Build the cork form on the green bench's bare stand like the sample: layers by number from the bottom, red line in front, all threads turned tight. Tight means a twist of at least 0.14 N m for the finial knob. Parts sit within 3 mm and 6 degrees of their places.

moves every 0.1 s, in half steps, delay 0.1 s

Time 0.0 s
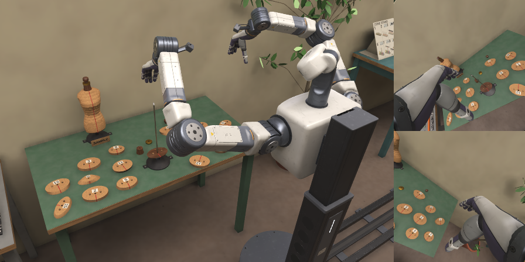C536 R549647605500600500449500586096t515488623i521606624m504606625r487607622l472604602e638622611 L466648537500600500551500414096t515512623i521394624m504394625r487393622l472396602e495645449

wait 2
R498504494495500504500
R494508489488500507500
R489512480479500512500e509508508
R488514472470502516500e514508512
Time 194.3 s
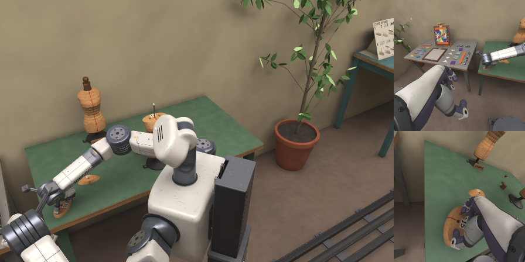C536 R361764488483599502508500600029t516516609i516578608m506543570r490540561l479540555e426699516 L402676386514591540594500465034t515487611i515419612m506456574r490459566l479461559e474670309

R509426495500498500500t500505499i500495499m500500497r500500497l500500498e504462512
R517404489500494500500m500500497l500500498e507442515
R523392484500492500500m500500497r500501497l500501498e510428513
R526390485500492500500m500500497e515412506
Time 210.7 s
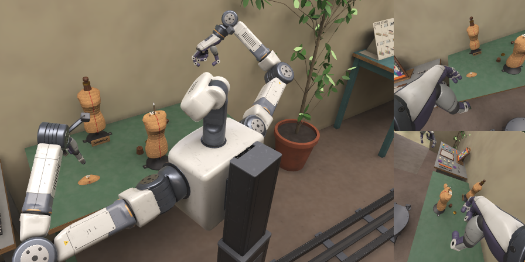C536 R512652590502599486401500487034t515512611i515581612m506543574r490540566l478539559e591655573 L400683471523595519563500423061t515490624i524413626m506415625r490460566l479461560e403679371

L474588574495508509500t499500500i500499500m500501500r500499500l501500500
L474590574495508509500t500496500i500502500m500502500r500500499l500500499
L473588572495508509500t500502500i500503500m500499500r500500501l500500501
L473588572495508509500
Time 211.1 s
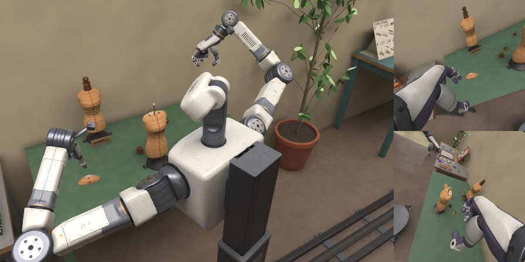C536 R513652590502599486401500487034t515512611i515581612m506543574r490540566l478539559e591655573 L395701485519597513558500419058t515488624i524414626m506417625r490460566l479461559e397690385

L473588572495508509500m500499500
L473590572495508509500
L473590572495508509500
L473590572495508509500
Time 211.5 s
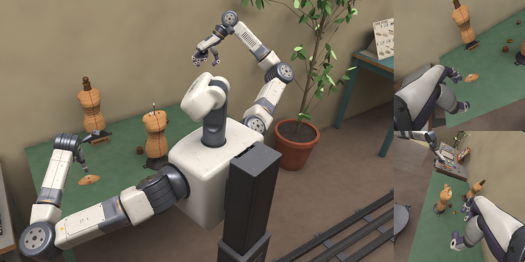C536 R513652590502599486401500487034t515512611i515581612m506543574r490540566l478539559e591655573 L389719500514599508553500415059t515490624i524416626m506416625r490460567l479461560e395701398

L473590572496508511500
L471588574496508511500
L473588572496508511500
L473586570496508511500
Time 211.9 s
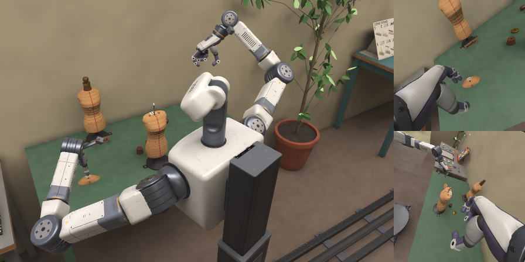C536 R513652590502599486401500487034t515512611i515581612m506543574r490540566l478539559e591655573 L384737515508600504548500412059t515490624i524416626m506416625r490460567l479461560e396709412

L474584567496508511500
L476574560497506510500
L480558546498504507500
L486540531498502504500
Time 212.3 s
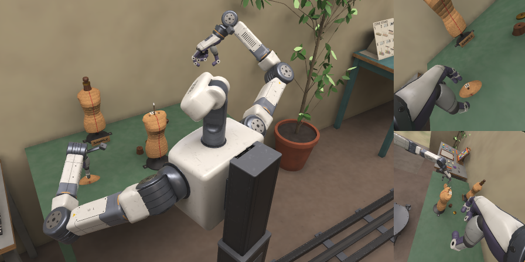C536 R513652590502599486401500487034t515512611i515581612m506543574r490540566l478539559e591655573 L379753528502600500543500410059t515490624i524416626m506416625r490460567l479461560e398715424

L491518515
L495504504501500502500
hold
hold
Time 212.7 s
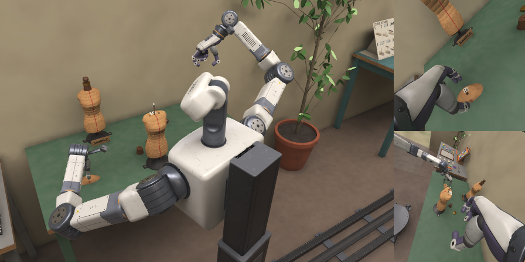C536 R513652590502599486401500486034t515512611i515581612m506543574r490540566l478539559e591655573 L378757530500600500542500409059t515490624i524416626m506416625r490460567l479461560e399716426

L500500500
hold
L500506500
L500522500e500502500
L499538498
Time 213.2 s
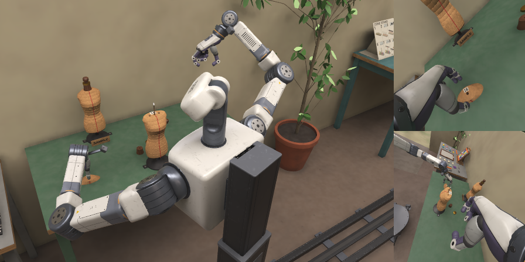C536 R513652590502599486401500487034t515512611i515581612m506543574r490540566l478539559e591655573 L378758530500600500542500409059t515490624i524416626m506416625r490460567l479461560e399716426

L497542500
L497538500
L500528500
L502520499
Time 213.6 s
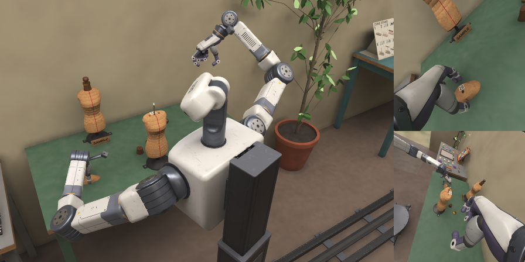C536 R513652590502599486401500487034t515512611i515581612m506543574r490540566l478539559e591655573 L378766530500600500542500409059t515490624i524416626m506416625r490460567l479461560e400718426

hold
L500502500
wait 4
L497500500
hold
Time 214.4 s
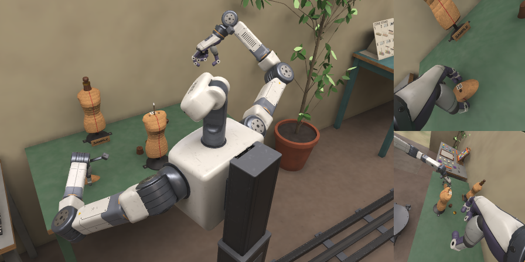C536 R513652590502599486401500487034t515512611i515581612m506543574r490540566l478539559e591655573 L378767530500600500542500409059t515490624i524416626m506416625r490460567l479461560e400719426

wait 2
Lt500492500i500507500m500508500
Lt500488500i500511500m500512500
Li500511500
Lt500496499i500502499m500502499r500500499l500500499
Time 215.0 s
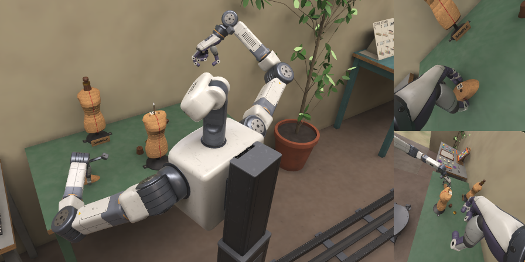C536 R513652590502599486401500487034t515512611i515581612m506543574r490540566l478539559e591655573 L377767530500600500542500409043t515483625i524424626m506424625r490460567l479461560e400719426

Lt500497499m500500499r500500497l500500497
Lt500495499i500501499m500502499
L503500498r500500497
L515500493i500503500r500500497l500499498
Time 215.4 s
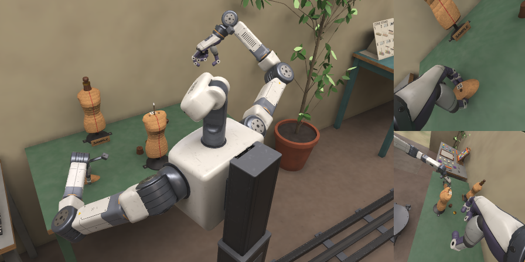C536 R513652590502599486401500487034t515512611i515581612m506543574r490540566l478539559e591655573 L377767530500600500542500409042t515482624i524424625m506424625r490460564l478461557e400719426

L528500488498498501500
L544500481500496500500r500499498l500499498
L557500475500496500500
L569502468500496500500
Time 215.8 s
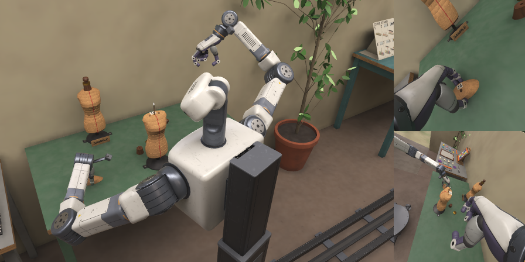C536 R513652590502599486401500487034t515512611i515581612m506543574r490540566l478539559e591655573 L384767527500600500544500410042t515482624i524424625m506425625r490459561l478460555e401721421

L575502466500496500500
L581502464499496498500
L581500464499496498500e508510471
L581502464499496498500
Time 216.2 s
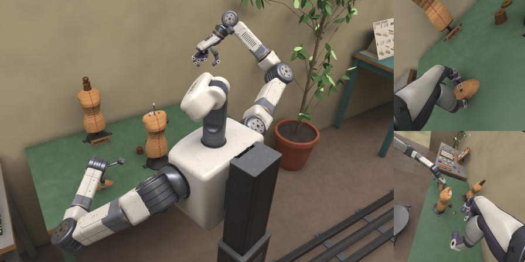C536 R513652590502599486401500487034t515512611i515581612m506543574r490540566l478539559e591655573 L399767520500600500546500411042t515482624i524424625m506425625r490459561l478459555e403724415

L578502464500496500500
L580502465500496500500
L576502468499496498500
L569502471499496498500
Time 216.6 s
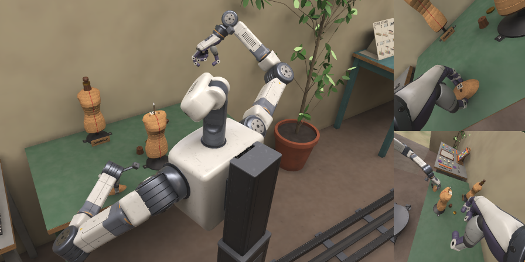C536 R513652590502599486401500487034t515512611i515581612m506543574r490540566l478539559e591655573 L415767513499600501549501413042t515482624i524425625m506425625r490459561l478459555e406727410

L559502474497496500500
L544500481
L530500486
L515502493
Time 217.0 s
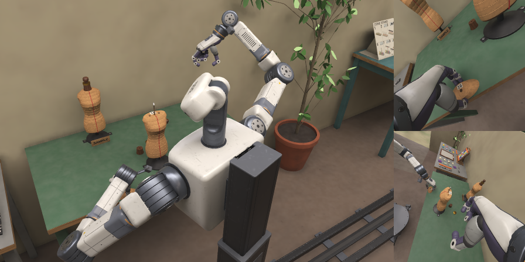C536 R513652590502599486401500487034t515512611i515581612m506543574r490540566l478539559e591655573 L426767508500600500551500414042t515482624i524425625m506425625r490459561l478459555e409730409

hold
hold
hold
Lt501496500i499501500m500502500
L500500500t501498500i500501500m500501500
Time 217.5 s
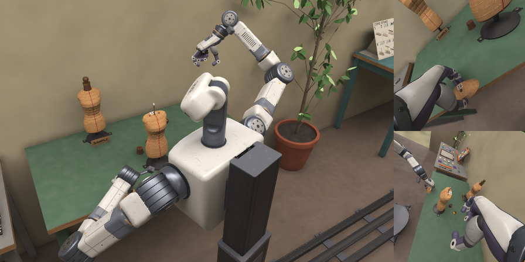C536 R513652590502599486401500487034t515512611i515581612m506543574r490540566l478539559e591655573 L427767507500600500551500414042t515482624i524424625m506425625r490459561l478459555e409730409

Lt500501500i500499500m500499500
Lt500503500i500497500m500497500
Lt499505500i500495500m500495500
Lt500507500i500494500m500493500r500500502l500500501
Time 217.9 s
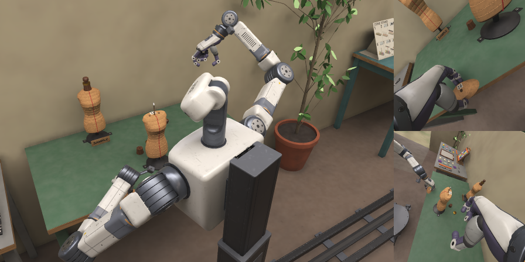C536 R513652590502599486401500487034t515512611i515581612m506543574r490540566l478539559e591655573 L427767507500600500551500414046t515484624i524423625m506423625r490459561l478459555e409730409

Lt500505500r500501503l500500502
hold
Li500499500r500500502l500500502
Lr500500502
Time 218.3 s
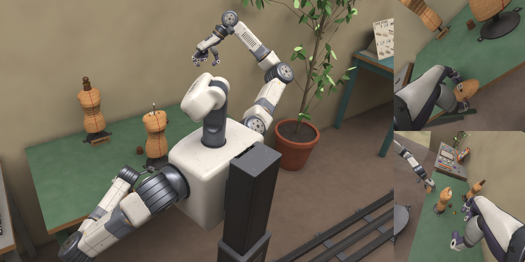C536 R513652590502599486401500487034t515512611i515581612m506543574r490540566l478539559e591655573 L427767507500600499551500414057t515489624i524417625m506417625r490459564l478460558e409730409

hold
L500502500505498503500r500500502l501501502
L502504499512498506500
L505504496513500507500l500501501
L505504496513500507500l500501500
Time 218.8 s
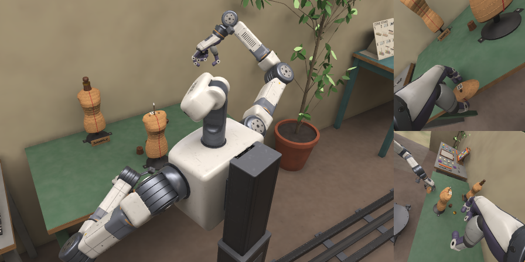C536 R513652590502599486401500487034t515512611i515581612m506543574r490540566l478539559e591655573 L427768507497600505552505414057t515489624i524417625m506417625r490460566l479461559e410731406

L503502498509500505500
hold
hold
hold
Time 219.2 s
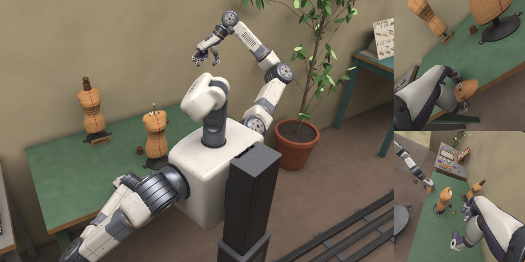C536 R513652590502599486401500487034t515512611i515581612m506543574r490540566l478539559e591655573 L428768507494599510551511415057t515489624i524417625m506417625r490460566l479461559e411732404

L500502500
L500504500
L500506500
Le497496500
L500504500
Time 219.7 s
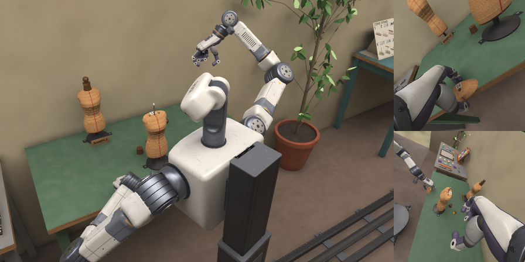C536 R513652590502599486401500487034t515512611i515581612m506543574r490540566l478539559e591655573 L428769507494599510551511415057t515489624i524417625m506417625r490460566l479461559e411732404

L500504500
L500506500
L500500500
Lm500499501
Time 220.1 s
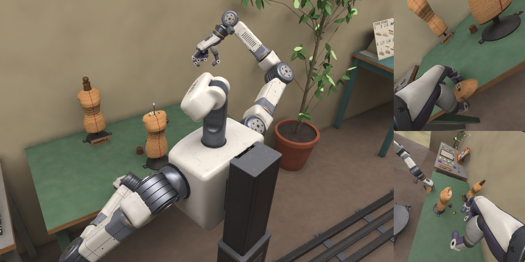C536 R513652590502599486401500487034t515512611i515581612m506543574r490540566l478539559e591655573 L428769507494599510551512415057t515489624i524417625m506417625r490460566l479461559e411731404

hold
hold
hold
hold
L500500497509500505500t500495500i500505500m500505500
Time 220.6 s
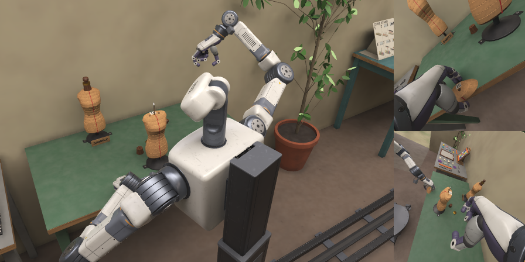C536 R513652590502599486401500487034t515512611i515581612m506543574r490540566l478539559e591655573 L428769507494599510551512415057t515489624i524417625m506417625r490460566l479461559e411731404

L501500494516500510500
L502500493515500509500t500495500i500505500m500505500
Lt500496500i500505500m500505500
Lt500496500m500505500
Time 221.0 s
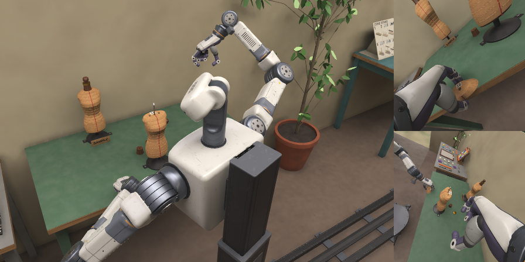C536 R513652590502599486401500487034t515512611i515581612m506543574r490540566l478539559e591655573 L428768507489598518550521416048t515485624i524422625m506422625r490460566l479461559e413732400

Lt500499500i499500500m500501500
Lt500495500i500501500m500501500r500500499l500499499
L500500500t501492499i500502500m500501499r500500497l501500497
Li500504500m500504499
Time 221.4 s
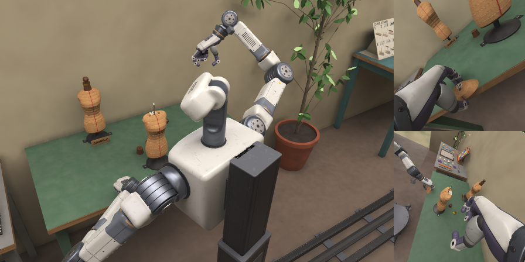C536 R513652590502599486401500487034t515512611i515581612m506543574r490540566l478539559e591655573 L428768507489598518550521416045t515484625i524423625m506423626r490460565l479461558e413732400

L500498500t500492499i499505499r500500497l501499497
L500496500t500493499m500505499r500500497l500500498
L500492500l500500498
L500490500i500504500r499500497l500500498
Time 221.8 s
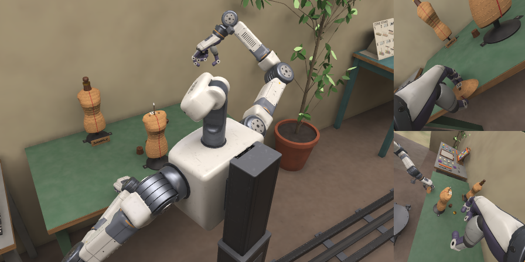C536 R513652590502599486401500487034t515512611i515581612m506543574r490540566l478539559e591655573 L428768507489598518550521416044t515483624i523424625m506424625r491460562l479461555e413732400

L500490500
hold
Lr500499498l500499499
hold
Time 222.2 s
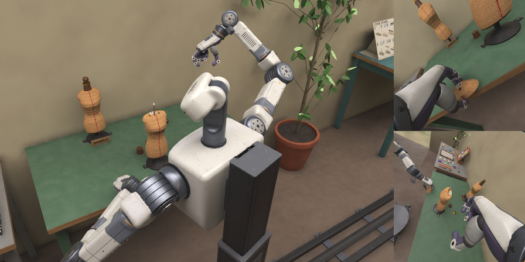C536 R513652590502599486401500487034t515512611i515581612m506543574r490540566l478539559e591655573 L428766507489598518550521416044t515484624i524424626m506424625r490459559l478460553e413732400

hold
hold
Lr500499499l500499499
L501500502
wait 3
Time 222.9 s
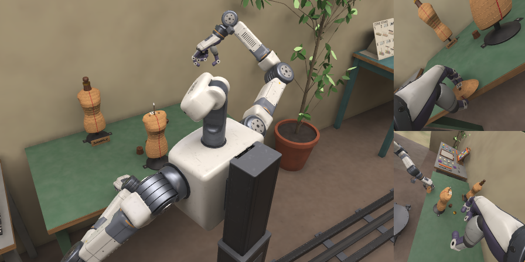C536 R513652590502599486401500487034t515512611i515581612m506543574r490540566l478539559e591655573 L428766507489598518550521416044t515484624i524424626m506424625r490458557l478459552e413732401

L496480508
L495456517
L500430526
L509416534e478490563
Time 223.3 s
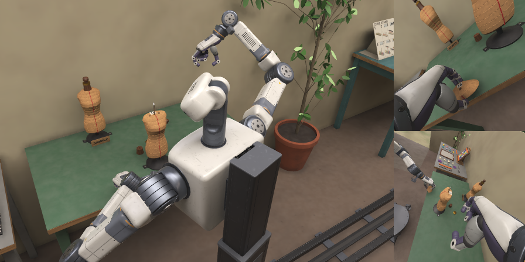C536 R513652590502599486401500487034t515512611i515581612m506543574r490540566l478539559e591655573 L428759510489598518550521416044t515483624i524424626m506425625r490458557l478458552e411731405

L515404539
L519398541
L522398541
L522396541
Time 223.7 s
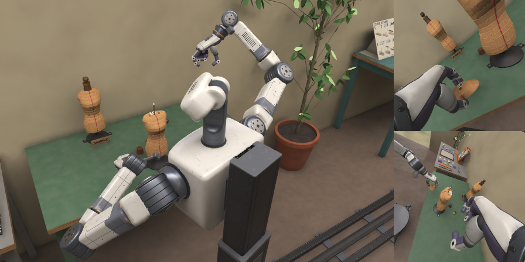C536 R513652590502599486401500486034t515512611i515581612m506543574r490540566l478539559e591655573 L431739518489598518550521416044t515483624i524424626m506425625r490458557l478458552e407729423

L522396541e489466608
L522396541e490456610
L522396541e496450608
L522396541e503444604
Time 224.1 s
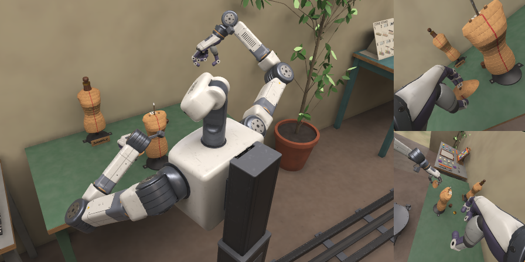C536 R513652590502599486401500487034t515512611i515581612m506543574r490540566l478539559e591655573 L436718526489598518550521416044t515483624i524424626m506425625r490458557l478458552e406721445

L522398541e498424594
L522400541e482394578
L522398541e477368564
L521398542500502500500e480360549
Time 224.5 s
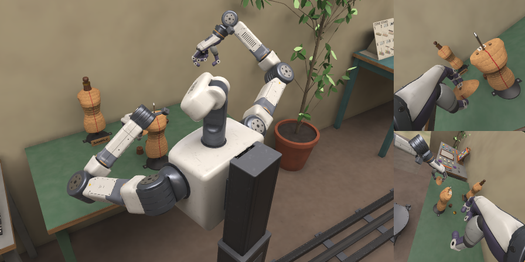C536 R513652590502599486401500487034t515512611i515581612m506543574r490540566l478539559e591655573 L441695535489598518550521416044t515483624i524424626m506425625r490458557l478458552e404701461

L523398545e492356542
L528406552e503360536
L535428564e516372533
L542452576e530384535
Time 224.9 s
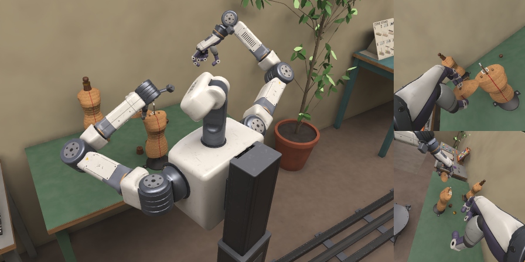C536 R513652590502599486401500487034t515512611i515581612m506543574r490540566l478539559e591655573 L446679545489598518550521416044t515483624i524424626m506425625r490458557l478458552e404673469

L543482583e536404533
L542506579e541438536
L532518564e537470534
L523518545
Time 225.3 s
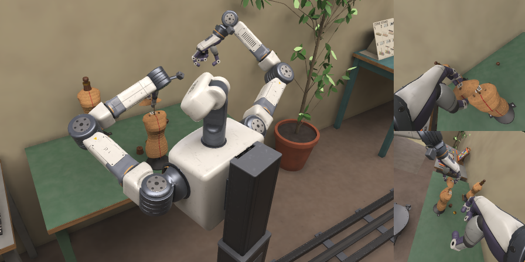C536 R513652590502599486401500487034t515512611i515581612m506543574r490540566l478539559e591655573 L455678560489598517550520416044t515483624i524424626m506425625r490458557l478458552e412659476

L511512524
hold
hold
hold
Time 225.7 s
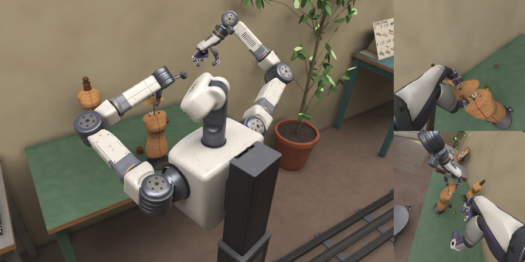C536 R513652590502599486401500487034t515512611i515581612m506543574r490540566l478539559e591655573 L456679563489598518550521416044t515483624i524424626m506425625r490458557l478458552e414659478

hold
L499500498504498502500
L499500496508496507500
L501502494510494510500
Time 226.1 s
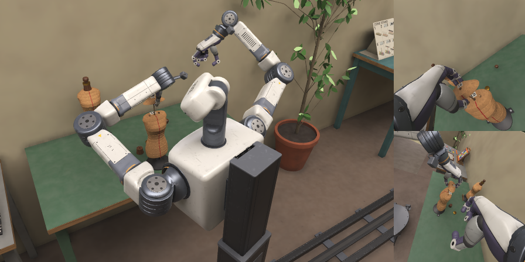C536 R513652590502599486401500487034t515512611i515581612m506543574r490540566l478539559e591655573 L456679563487597520550524417044t515483624i524424626m506425625r490458557l478458552e414659478

L501504494509496508500
L500506497
L499510498501498502500
L500512500
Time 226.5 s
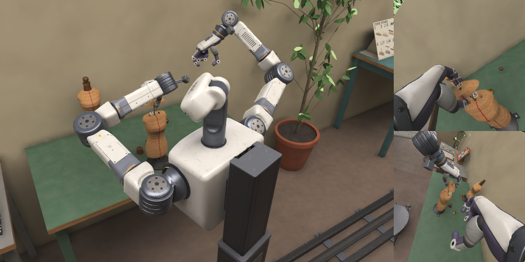C536 R513652590502599486401500487034t515512611i515581612m506543574r490540566l478539559e591655573 L456680562483596524551529419044t515483624i524424626m506425625r490458557l478458552e413659478

L501514502
L501510502
hold
hold
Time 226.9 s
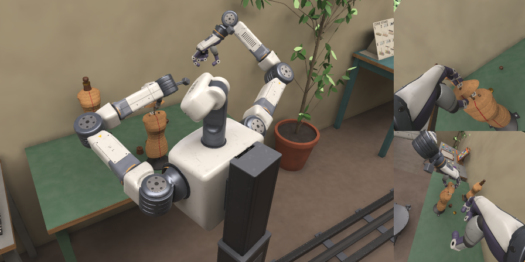C536 R513652590502599486401500487034t515512611i515581612m506543574r490540566l478539559e591655573 L456682562483596524551529419044t515483624i524424626m506425625r490458557l478458552e413661478

hold
L499524498
L499546498
L500556500t501493499m500502500
L500546500
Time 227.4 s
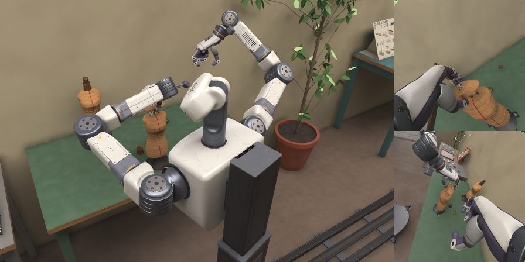C536 R513652590502599486401500487034t515512611i515581612m506543574r490540566l478539559e591655573 L456688562483596524551529419044t515483624i524424626m506425625r490458557l478458552e413665478

L500528500
hold
hold
hold
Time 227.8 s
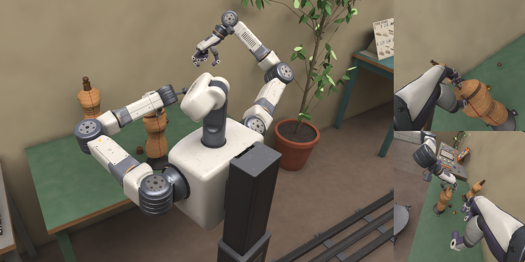C536 R513652590502599486401500487034t515512611i515581612m506543574r490540566l478539559e591655573 L456693562483596524551529419044t515483624i524424626m506424626r490458557l478458552e412667478

L500502500
L500506500500498500500
L502508499500496500500
L503506500500492500500e508492507
L500504500500496500500
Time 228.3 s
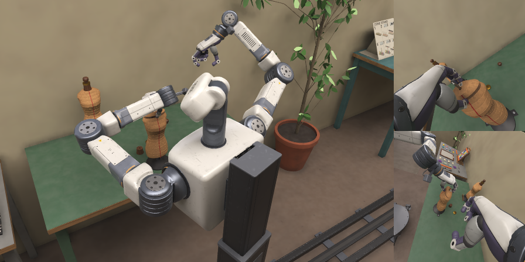C536 R513652590502599486401500487034t515512611i515581612m506543574r490540566l478539559e591656573 L456694562483596524553529420044t515483624i524424626m506424626r490458557l478458552e413667479

L500502500500508500500
L499504498
L499504498500502500500
L498506501500496500500
